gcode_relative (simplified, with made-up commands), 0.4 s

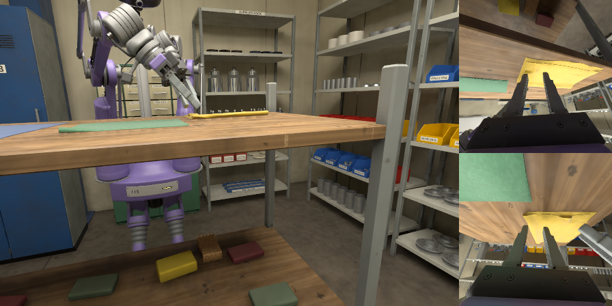R 524 143 1190, 7 64 -76, -99 10 0, 32. L 420 148 1189, 55 27 -79, -44 90 0, 31. Camera 1154 38 1203, -93 29 -23, 30 95 -2

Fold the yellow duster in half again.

T1 G91 G1 X2.4 Y8.5 Z-24.1 A-0.4 B0.2 C-1.0 S21.5
T2 G91 G1 X11.9 Y4.7 Z-22.7 A0.0 B0.1 C-1.0 S30.9
